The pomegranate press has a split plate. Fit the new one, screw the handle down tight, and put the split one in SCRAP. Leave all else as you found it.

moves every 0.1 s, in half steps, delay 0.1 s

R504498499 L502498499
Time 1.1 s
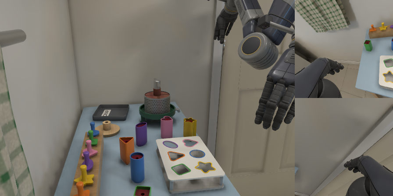C518 R578521525491599505507495600096t515488623i521606624m504606625r487607622l472604602e584522439 L566545373493599512567496574096t515512623i521394624m504394625r487393622l472396602e655530368

hold
L504500499i501500500r500511501l500502501
L504500499i502500500m501500500r500542494l502524507
Lm502500500r502564467l506554496
Li502500500r503552448l507561468
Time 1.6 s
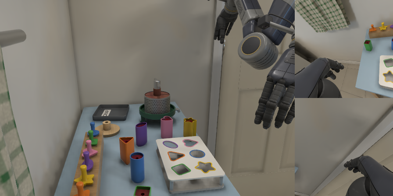C518 R578521525491599505507495600096t515488623i521606624m504606625r487607622l472604602e584522439 L566545373493599512567496574096t515512623i522395624m504394625r487409622l472402605e655530368

Lr502524456l505540455
Ll501511465
Lr500500495l500499483
Lr500500498l500499494
Lr500499496l501500496
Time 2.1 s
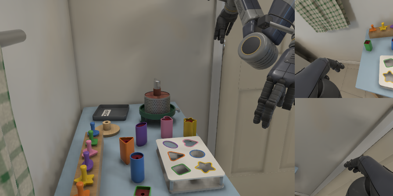C518 R578521525491599505507495600096t515488623i521606624m504606625r487607622l472604602e584522439 L566545373493599512567496574096t515512623i524395624m506394625r490461570l478461563e655530368

Ri501500500r500489501l500498501 Lr500500498
Ri502500500m501500500r500458494l502476507 Lr500500498
Rm502500500r502436467l506446496 Lr500500499
Rm502500500r503449447l507439468
Ri501500500r502476456l504462454
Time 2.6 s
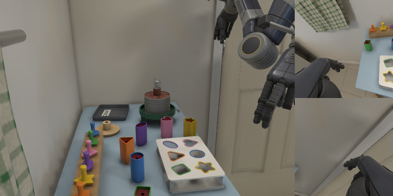C518 R578521525491599505507495600096t515488623i523605624m505606625r488550603l476563606e584522439 L566545373493599512567496574096t515512623i524395624m506394625r490460567l479461559e655530368

Rl502488463
Rl500500483
Rr500501495l501500494
Rr500500498 L503500500
Rr500500498 L500498507502504499500
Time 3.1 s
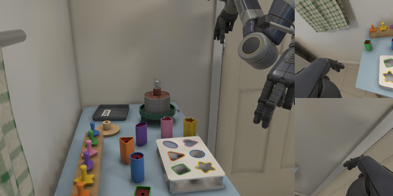C518 R578521525491599505507495600096t515488623i524605624m506606625r490540568l479539560e584522439 L566545373493599512567496574096t515512623i524395624m506394625r490460567l479461559e655530368

Rr500500499 L496498521503512498500
L491498534504522495500
L488496547505530494500e474492499
L485490559507536492500e468490497
L484488568508544491500e462486499
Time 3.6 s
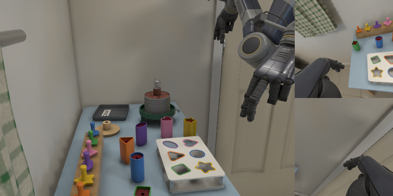C518 R578521525491599505507495600096t515488623i524605624m506606625r490540567l479539559e584522439 L564545383501599516580490560096t515512623i524395624m506394625r490460567l479461559e652529369

L484484575508552491500e459484499
L484480578508558494500e454482495
L486474578506564495500e448478491
L490470573505568496500e445472487
R502498499 L491468564503572498500e443468481
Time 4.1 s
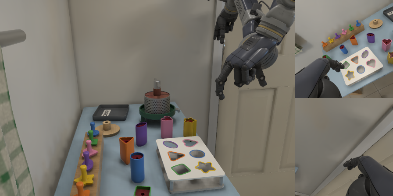C518 R578521525491599505507495600096t515488623i524605624m506606625r490540567l479539559e584522439 L559539404517597516598481510096t515512623i524395624m506394625r490460567l479461559e639524368

L493468553503574500500e441464475
L493468540501574502500e441460469
L492468526500572503500e441454462
L493470510501570504500e443452455
L492474493501568504500e448448451
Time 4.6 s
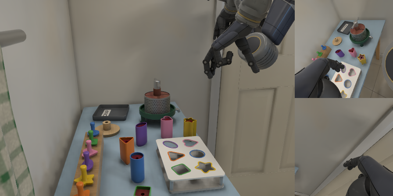C518 R578521525491599505507495600096t515488623i524605624m506606625r490540567l479539559e584522439 L557531415523597501582481445096t515512623i524395624m506394625r490460567l479461559e623513361

L490478477501564504500e452444446
L487478462502558503500e457440443
L483480450504552502500e465440441
L481478442505544504500e470438440
L479478433506538505500e479440438
